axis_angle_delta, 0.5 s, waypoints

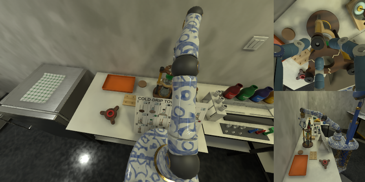R 645 -31 343, 0 1 -100, -92 -39 -1, 39, tips 0 -27 146, 24 14 146, -24 14 147. Base. Head 8 53. Camera 14 161 774, 59 8 -80, 14 -99 0

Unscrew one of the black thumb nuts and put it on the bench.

position: 0.4 0.1 -1.6; rotation: 0.00 0.00 -1.00 11.1; gripper: 3.9; thumb: 0.0 0.0 0.0; index: 0.0 0.0 0.0; middle: -0.1 0.0 0.0
base: 0.0 0.0 0.0
